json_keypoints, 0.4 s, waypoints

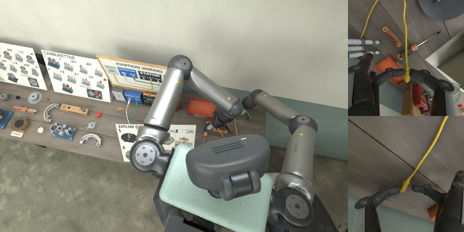R 614 -94 9, 5 15 -99, -79 62 6, 21, tips 0 -21 129, 23 102 130, 0 18 130, -23 98 134. L 422 23 165, 12 10 -99, -83 56 -4, 7, tips 0 15 128, 23 -78 145, 0 -10 130, -23 -78 145. Base. Camera -12 109 1208, 36 13 -93, 35 -94 0
{"right": {"points": [608.2, -112.8, 127.6, 630.5, -107.2, 8.0, 597.9, -81.7, 10.3], "thumb": [0.0, -20.7, 128.5], "index": [23.0, 101.7, 130.0], "middle": [0.0, 18.5, 130.4], "ring": [-23.0, 97.7, 133.6]}, "left": {"points": [407.5, 11.1, 284.0, 410.4, 30.3, 164.8, 433.0, 15.0, 166.1], "thumb": [0.0, 15.3, 128.1], "index": [23.0, -77.6, 145.2], "middle": [0.0, -9.8, 130.2], "ring": [-23.0, -78.1, 145.4]}, "base": [0.0, 0.0, 0.000]}

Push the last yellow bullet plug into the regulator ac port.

{"right": {"points": [608.7, -113.0, 128.4, 631.4, -108.3, 8.7, 598.1, -81.3, 11.1], "thumb": [0.0, -21.1, 128.4], "index": [23.0, 102.8, 129.3], "middle": [0.0, 20.1, 130.6], "ring": [-23.0, 102.4, 128.7]}, "left": {"points": [407.8, 11.1, 283.8, 413.8, 28.3, 164.7, 430.3, 17.1, 165.6], "thumb": [0.0, 11.7, 126.2], "index": [23.0, -77.5, 145.2], "middle": [0.0, -2.2, 125.8], "ring": [-23.0, -78.0, 145.5]}, "base": [0.0, -0.1, 0.000]}
